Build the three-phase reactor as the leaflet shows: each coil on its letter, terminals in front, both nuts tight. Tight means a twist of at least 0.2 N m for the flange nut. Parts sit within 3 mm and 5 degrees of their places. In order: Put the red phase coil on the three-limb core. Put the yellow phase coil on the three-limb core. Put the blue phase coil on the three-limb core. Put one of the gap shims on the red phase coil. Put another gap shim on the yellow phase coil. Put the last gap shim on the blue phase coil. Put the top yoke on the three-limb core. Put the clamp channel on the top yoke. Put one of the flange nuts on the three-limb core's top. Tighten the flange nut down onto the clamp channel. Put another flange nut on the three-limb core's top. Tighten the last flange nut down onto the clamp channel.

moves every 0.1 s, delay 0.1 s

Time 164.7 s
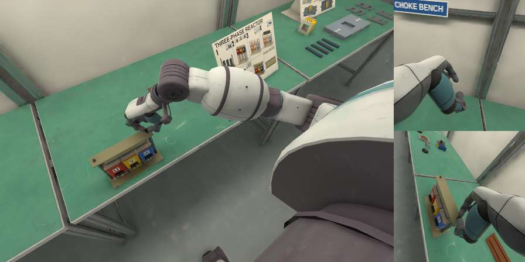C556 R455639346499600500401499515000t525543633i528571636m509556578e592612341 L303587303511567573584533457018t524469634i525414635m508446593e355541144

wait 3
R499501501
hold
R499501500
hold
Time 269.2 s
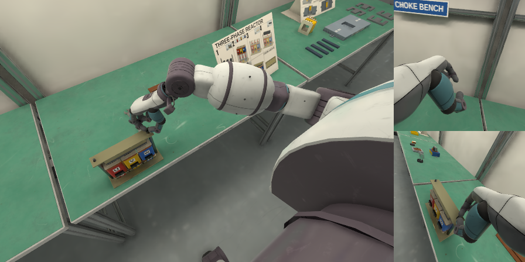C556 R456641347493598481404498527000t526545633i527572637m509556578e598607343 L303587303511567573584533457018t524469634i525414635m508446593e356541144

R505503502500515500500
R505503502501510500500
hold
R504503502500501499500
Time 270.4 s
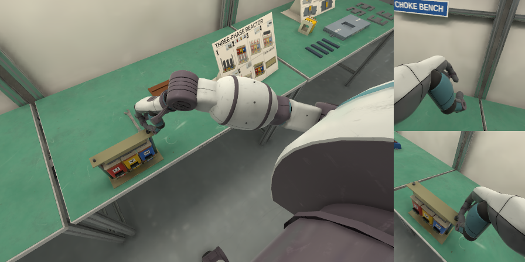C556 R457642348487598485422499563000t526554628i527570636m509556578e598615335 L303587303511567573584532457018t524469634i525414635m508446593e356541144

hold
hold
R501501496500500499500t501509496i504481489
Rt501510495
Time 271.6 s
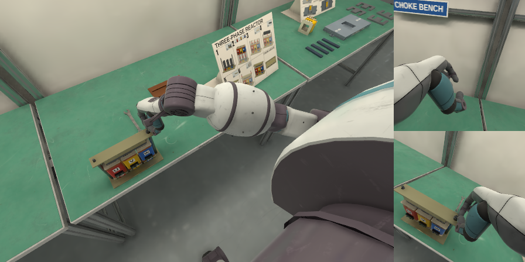C556 R457641348485598487432499574000t525550631i528568636m509557576e596619332 L303587303511567573584533457018t524469634i525414635m508446593e355541144

Rm500499505
Rt500500501i501497499m500499504
R500500500
Ri500496499
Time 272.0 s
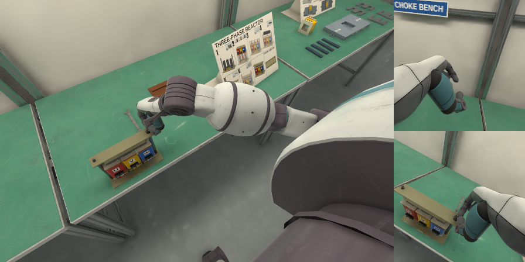C556 R457641348485598487432499574000t525549632i528568636m509554583e595619332 L303587303511567573584533457018t524469634i525414635m508446593e355541144

Ri500496498
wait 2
Rt500499500i500499498m500500502
Rt500495501i500504499m500500505
Rt500491501i499509499m500500507
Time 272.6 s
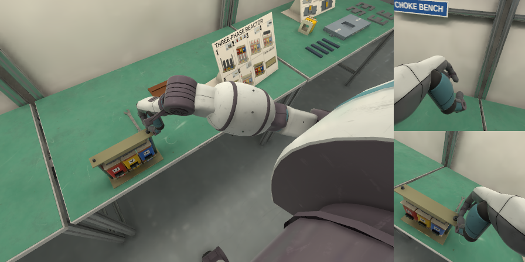C556 R457641348485598487432499574000t525549632i527567636m509554586e595619332 L303587303511567573584533457018t524469634i525414635m508446593e355541144

Rt500491502i499509500m500500506
Rt500492501
Rt500497500
hold
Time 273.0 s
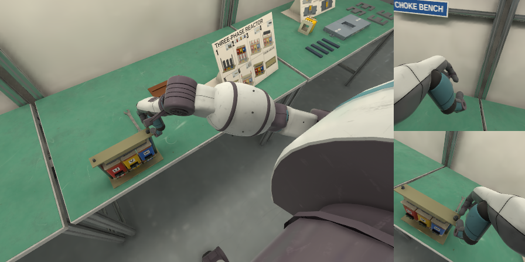C556 R457641348485598487432499574005t524540633i527576635m509554592e596619332 L303587303511567573584533457018t524469634i525414635m508446593e355541144

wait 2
R500495499
R501489499501499500500 L500500500
R502487503502494498500
R504488509504489495500
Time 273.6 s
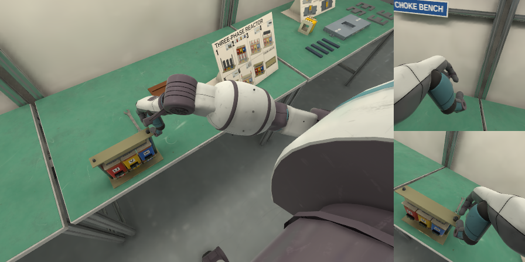C556 R457639348485598488432499573005t524539633i527577635m509554592e595618333 L303587303511567573584533457018t524469634i525414635m508446593e355541144

R506491514507484493500
R507493517509482493500
R507496517507485495500
R506497514505489497500
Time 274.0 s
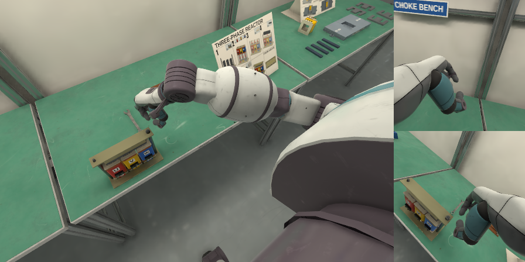C556 R460635354496600496418499557005t524539633i527577635m509554592e596610341 L303587303511567573584533457018t524469634i525414635m508446593e355541144

R504499508502494498500
hold
hold
hold
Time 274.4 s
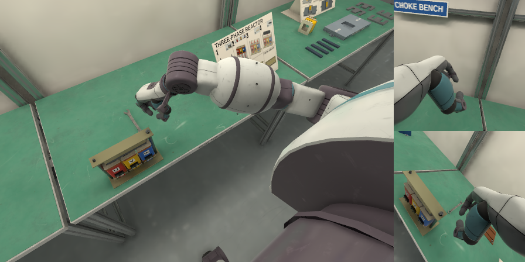C556 R462634358499600500412499548005t524539633i527577635m509554592e598606343 L303587303511567573584533457018t524469634i525414635m508446593e355541144

R497501495499497501500
R494501489497494502500
R491502485495489502500
R489503484492484503500
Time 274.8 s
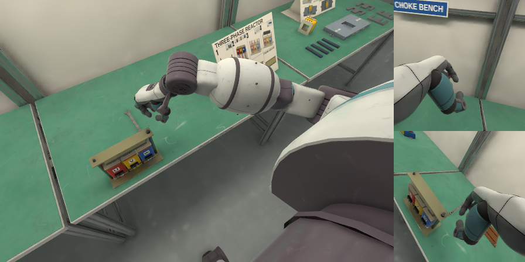C556 R461635355498600498410499544005t524539633i527577635m509554592e597606343 L303587303511567573584533457018t524469634i525414635m508446593e355541144

R489505484491482504500
R491506486491483503500
R493507489493487502500
R495508492495492501500
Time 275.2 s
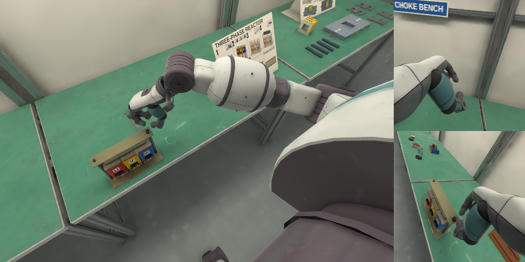C556 R456636348496599486402499521005t524539633i526577635m509554592e596605345 L303587303511567573584533457018t524469634i525414635m508446593e355541144

R497509495
R498508498
R500507500
R501505501
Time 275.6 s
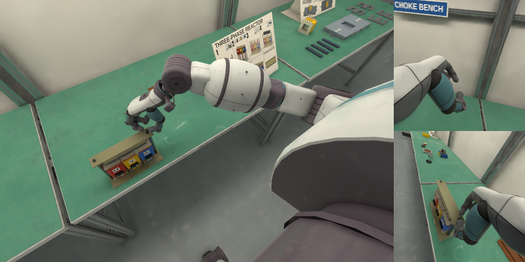C556 R455640345497598482401499514005t524539633i526577635m509554592e594607344 L303587303511567573584533457018t524469634i525414635m508446593e355541144

hold
R500501500
hold
hold
hold
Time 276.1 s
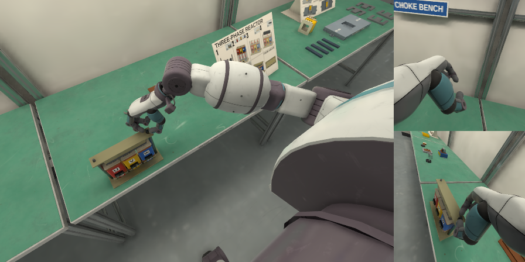C556 R455641346497598482401499514005t524539633i526577635m509554592e594607344 L303587303511567573584533457018t524469634i525414635m508446593e355541144

R500501500
R500502500
R500502500
R500502500
R500502500
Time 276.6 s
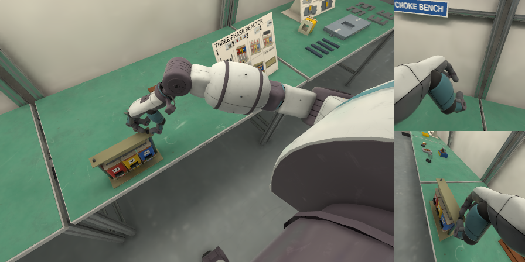C556 R455642346497598482401499514005t524539633i526577635m509554592e594607344 L303587303511567573584533457018t524469634i525414635m508446593e355541144

R500502500
R500500500
hold
Rt500501501
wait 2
Rt499500500
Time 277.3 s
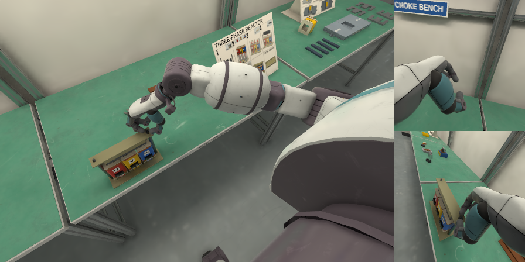C556 R455642346497598482401499514004t525540633i527577635m509554592e594608344 L303587303511567573584533457018t524469634i525414635m508446593e355541144

R500499500
R499497501499499500500
R499496501t500503500i500497500
Rt500505500i500495500
hold
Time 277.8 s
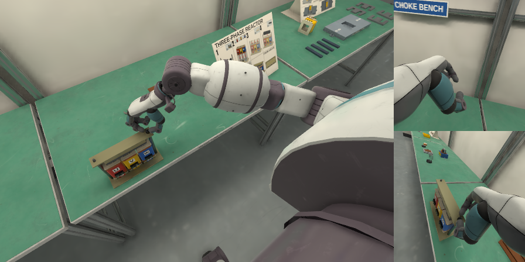C556 R455641346497598481401499513004t524540633i526576635m509554592e594607344 L303587303511567573584533457018t524469634i525414635m508446593e355541144

Rt500499500i500495500
Ri500495500
R500500500i500495500
Rt501504499i501497498
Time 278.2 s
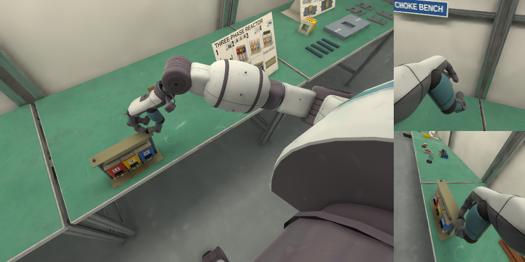C556 R455641346497598481401499513000t524542633i527571636m509554592e594607344 L303587303511567573584533457018t524469634i525414635m508446593e355541144

Rt502510496i502492495m500500497
Rt502516493i503487491m500499496
Rt502518491i503484490
Rt502519491i503482489m500500496
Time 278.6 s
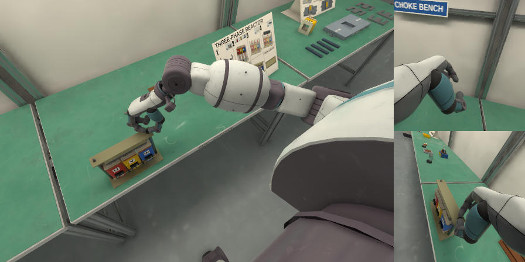C556 R455641346497598481401499513000t524543633i528570636m509554590e594607344 L303587303511567573584533457018t524469634i525414635m508446593e355541144

R500500499m500500496
Rm500500496
Rt502518490m500500496
hold
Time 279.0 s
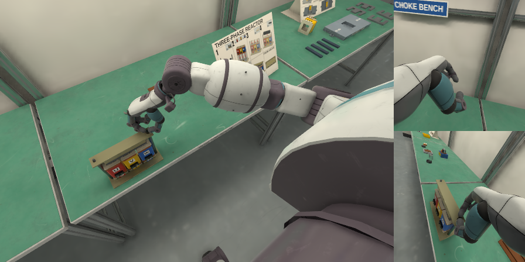C556 R455641346497598481401499513000t524544634i528571636m509553585e594607344 L303587303511567573584533457018t524469634i525414635m508446593e355541144

Rm500500496
R501501501500501501500
R502502501500503501500
R503502502500506500500m500501498
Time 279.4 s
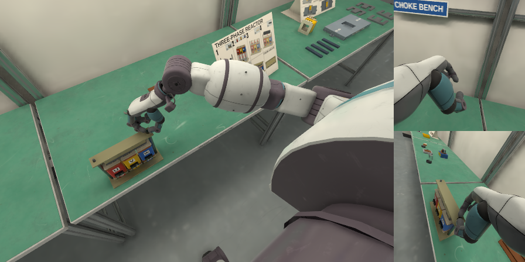C556 R455641346496598481401499514000t524544634i528571637m509553581e595607344 L303587303511567573584533457018t524469634i525414635m508446593e355541144

R503502502500509500500
R504503503501511500500
R505503503501511500500m500502499
R505503503500510499500
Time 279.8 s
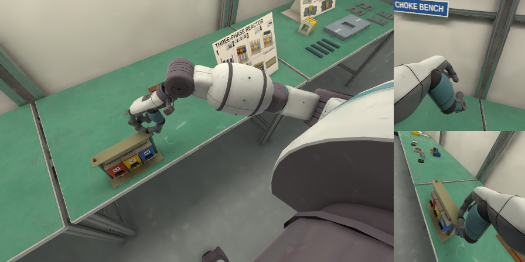C556 R455641346493598481403498525000t523544633i528571637m509554579e597608342 L303587303511567573584533457018t524469634i525414635m508446593e356541144

R505503503500508499500
R505503504500505500500
hold
hold
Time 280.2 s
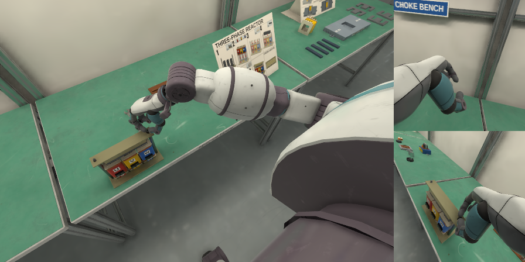C556 R456641346491598482406498535000t522544633i528571637m509556578e598610340 L303587303511567573584532457018t524469634i525414635m508446593e356541144

R505503504500505499500
R505504504500510499500
R505504504500512499500
R505503504500511499500
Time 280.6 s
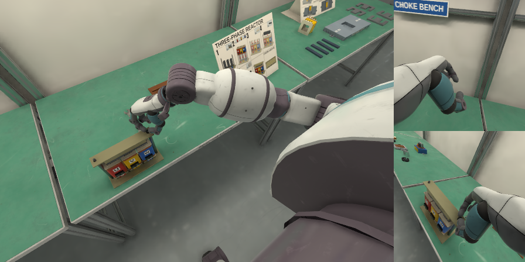C556 R456641346490598482409498541000t522544633i528572637m509556578e598611339 L303587303511567573584532457018t524469634i525414635m508446593e356541144

Rt506517490
R505504504500503500500
hold
hold
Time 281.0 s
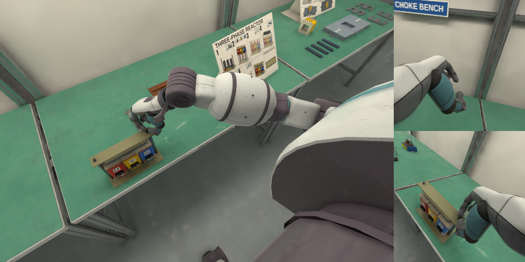C556 R456641346489598483413498550000t522545633i528572637m509556578e598613338 L303587303511567573584532457018t524469634i525414635m508446593e356541144

R505503504500508499500
R505503503500514499500
R505503503500510500500
hold
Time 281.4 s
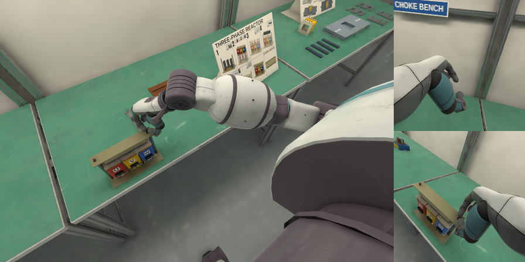C556 R456641346487598484418499558000t523544633i528572637m509556578e597615336 L303587303511567573584532457018t524469634i525414635m508446593e356541144

R505503504500502499500
hold
hold
R502502502t505513493i502485491
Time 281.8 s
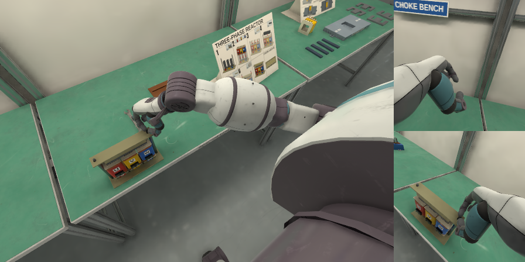C556 R456641346487598485420499560000t522544633i528572637m509556578e597616335 L303587303511567573584533457018t524469634i525414635m508446593e356541144

R499500500t501505498i500495497
Rt500499500i499500500
Ri499501500
R499500500t500498500i500501500
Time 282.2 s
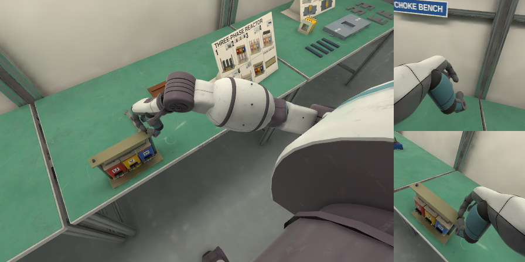C556 R455641346487598485420499560000t523544633i528572637m509556578e595616335 L303587303511567573584533457018t524469634i525414635m508446593e355541144

Ri500502500
Rt500496500i500504500
Ri499505499m500499505
Rt501497500i498504499m500499507
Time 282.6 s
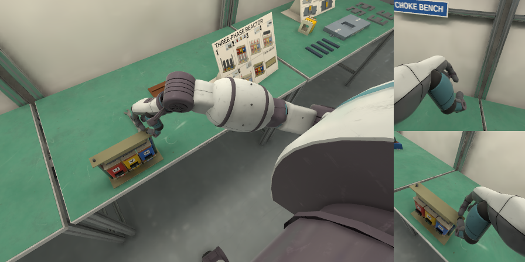C556 R455641346487598485420499561004t522541633i528575637m509556578e595617335 L303587303511567573584533457018t524469634i525414635m508446593e355541144

Ri498501499m500500507
Rm500500508
Rt501500500m500500507
Rm500499506
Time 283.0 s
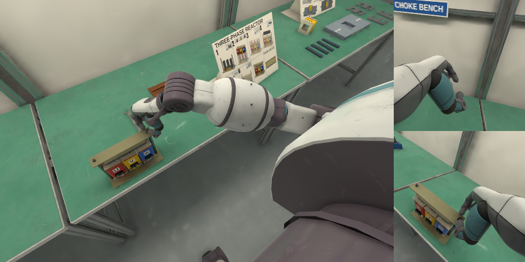C556 R455641346487598485421499561006t523539633i526577636m509555588e595617335 L303587303511567573584533457018t524469634i525414635m508446593e355541144

Ri500500499
hold
hold
R500495500t500499500i500501500
R500489500
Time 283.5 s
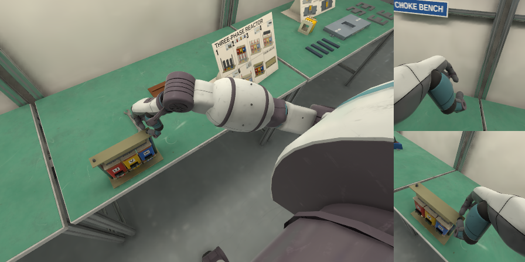C556 R455641346487598485421499561006t524540633i526577635m509554592e595617335 L303587303511567573584533457018t524469634i525414635m508446593e355541144

R500483501
R502481504500501500500
R508483517500504499500
R513488531501508499500
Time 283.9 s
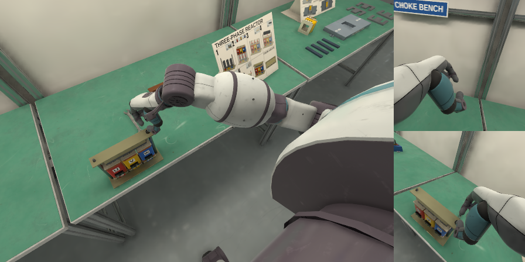C556 R455634346487598485421499561007t524539633i526578635m509554592e594615337 L303587303511567573584533457018t524469634i525414635m508446593e355541144

R517498539501515499500
R519507542501522499500
R519512541502526498500e501505495
R518513541502529497500e494509496
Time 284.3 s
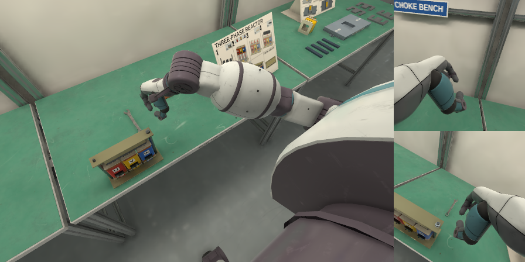C556 R462633362485598489436499577007t524539633i526578635m509554592e597612337 L303587303511567573584533457018t524469634i525414635m508446593e355541144

R517515540502531496500e487513495
R516517540502531496500e482514495
R516518540502531496500
R517519540501531496500
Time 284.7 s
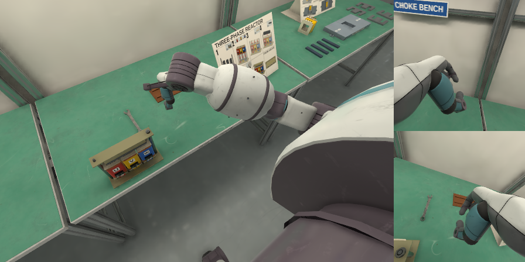C556 R469639381486599496475500597007t524539633i526578635m509554592e593617336 L303587303511567573584533457018t524469634i525414635m508446593e355541144

R517519540501530496500
R516519539501530495500
R515520539500531495500e467510505
R515520540500531496500e465507506
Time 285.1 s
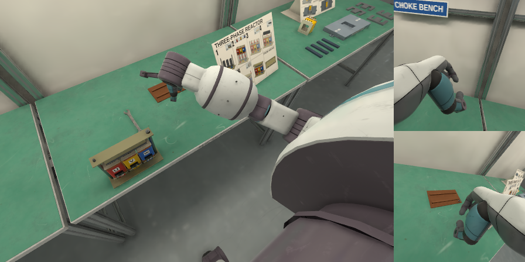C556 R477647399490600501520501598007t524539633i526578635m509554592e582623334 L303587303511567573584533457018t524469634i525414635m508446593e355541144

R516521540500531496500e464506506
R516521539499530496500e462504507
R515524538499529496500e461502508
R514525538499527497500e463499508
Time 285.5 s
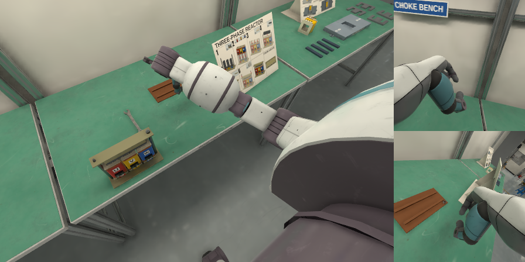C556 R484656416495600501562502579007t524539633i526578635m509554592e567626337 L303587303511568573584533457018t524469634i525414635m508446593e355541144

R513526534500520497500e470497507
R512527529500513498500e479496506
R509525519501508499500
R505520510
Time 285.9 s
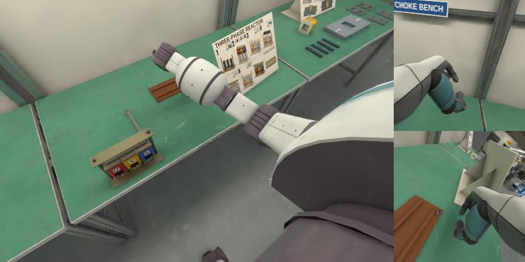C556 R490667431498600499583502556007t524539633i526578635m509554592e555624340 L303587303511567573584533457018t524469634i525414635m508446593e355541144

R501511504
hold
R499500500
hold
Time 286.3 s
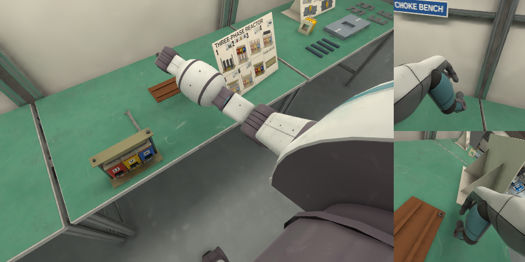C556 R491672434499600500585501553007t524539633i526578635m509554592e553625340 L303587303511567573584533457018t524469634i525414635m508446593e355541144

R499501502
R495502510500499500500
R489503519500498500500
R486507524500497500500
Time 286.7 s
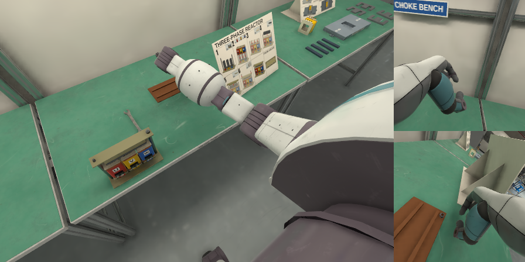C556 R490673436499600501584501554007t524539633i526578635m509554592e551624340 L303587303511567573584533457018t524469634i525414635m508446593e355541144

R486510524500496500500
R491512516
R496511508501499501500
R500509502
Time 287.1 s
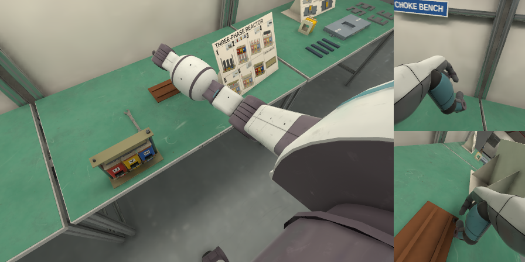C556 R485677444499600500582501557007t524539633i526578635m509554592e542620344 L303587303511567573584532457018t524469634i525414635m508446593e356541144

R501506500
R500504500
R499504500
R499504500
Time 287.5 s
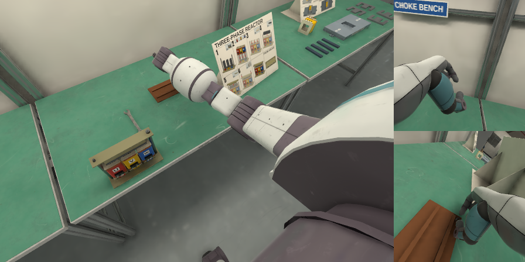C556 R484680445498600500582501558007t524539633i526578635m509554592e541620344 L303587303511567573584533457018t524469634i525414635m508446593e355541144

R500504500
hold
hold
Rt500502500i500498500
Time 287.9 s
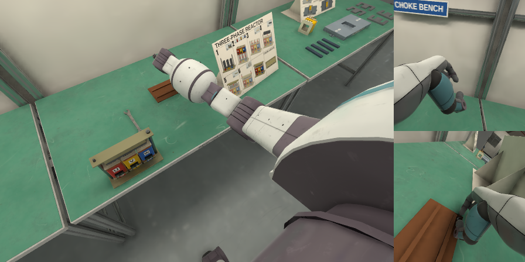C556 R484681445498600500582501558007t524539633i526578635m509554592e541621343 L303587303511567573584533457018t524469634i525414635m508446593e355541144

Rt500505500i500495500
Rt500505500
Rt500504500i500495500
Rt500503500i500495500
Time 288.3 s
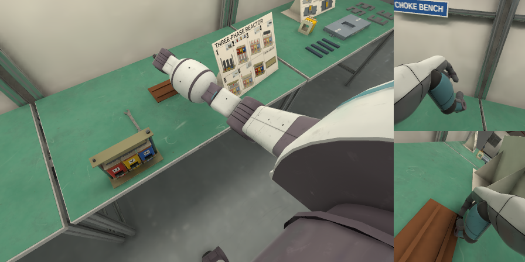C556 R484681445498600501582501558001t524543633i527574635m509554592e541621343 L303587303511567573584533457018t524469634i525414635m508446593e355541144

Rt500499500i501495500
Ri500499499
Rt501502498i501498498m500500498
Rt501506497i501497497m500499496
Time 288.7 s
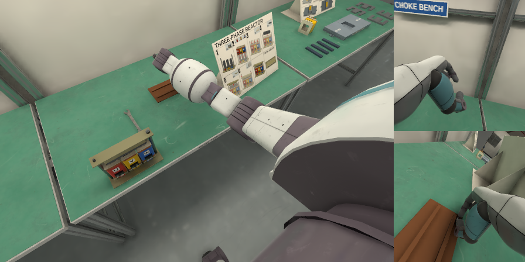C556 R484681445498600501582501558000t524542634i527571636m509554592e541621343 L303587303511567573584533457018t524469634i525414635m508446593e355541144

hold
Rt501506498i501495498m500500496
Rm500500496
Rm500500496
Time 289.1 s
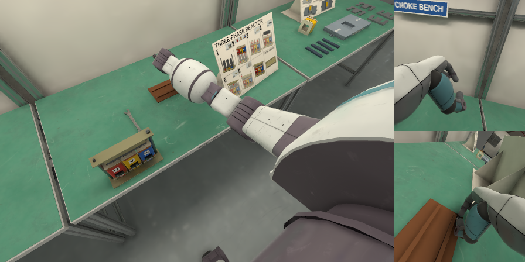C556 R484681445498600501582501558000t524543633i528572635m509554588e541621343 L303587303511567573584533457018t524469634i525414635m508446593e355541144

Rm500500496
hold
R500499500m500500496
R500496500
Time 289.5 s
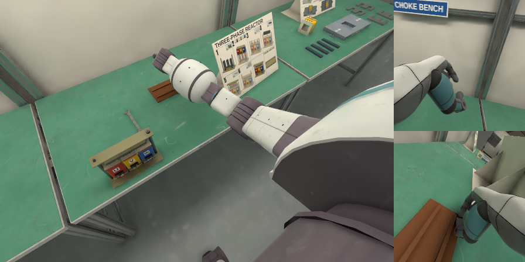C556 R484681445498600501582501558000t524543633i528572635m509554583e541621343 L303587303511567573584533457018t524469634i525414635m508446593e355541144

R500491500
R499486498m500501498e506496503
R497481495500499500500
R493476486500496500500
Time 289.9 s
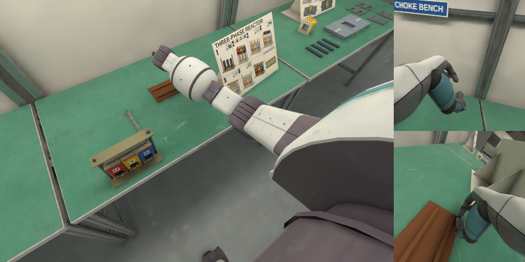C556 R484676445498600501582501558000t524543633i528572636m509554580e542620344 L303587303511567573584533457018t524469634i525414635m508446593e355541144

R487473476500493500500
R481472467500488499500
R478473461499482499500
R477477458499476500500e525505494
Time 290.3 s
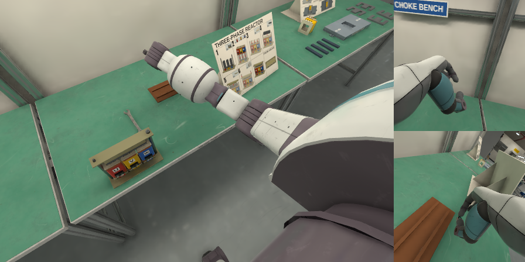C556 R478665433499600502572500569000t524543633i528572636m509555579e548622342 L303587303511567573584533457018t524469634i525414635m508446593e355541144

R477480459499473500500e528503496
R477482459499471500500e527501497
R477483459498470500500e525499497
R477483459498470500500e523497498
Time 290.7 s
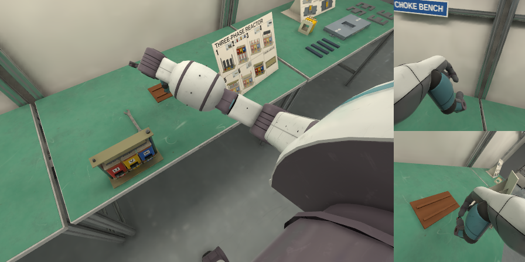C556 R468656415499600502539499592000t524543633i528572636m509555579e559624340 L303587303511567573584533457018t524469634i525414635m508446593e355541144

R477484459499470501500e521496500
R476486458499470501500e518496501
R476486459498470500500e515495502
R476486459498470500500e513493503
